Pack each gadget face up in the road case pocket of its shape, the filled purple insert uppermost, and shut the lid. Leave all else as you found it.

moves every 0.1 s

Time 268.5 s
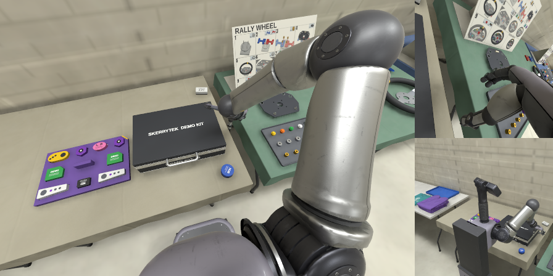C557 R527635356500600500563500578066t512500605i519578606m505578605r492534555e547533303 E486557

B498548506
B498540505
B499525504
R504500500 B502510502
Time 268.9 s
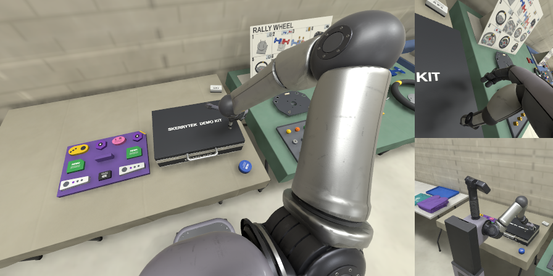C557 R529635357500600500563500578066t512500605i519578606m505578605r492534555e548533304 E486557

B509504501
B520507501
B532513502
B542519503
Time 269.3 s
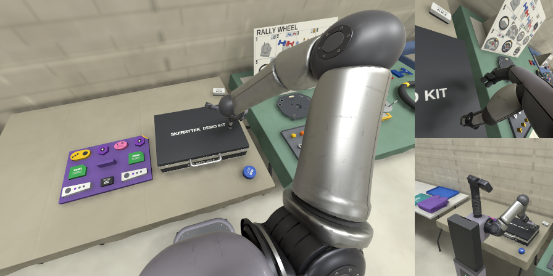C557 R528635357499600500563500578066t512500605i519578606m505578605r492534555e547533302 E486557

B550524503
B555526503
B558527504
B558527504
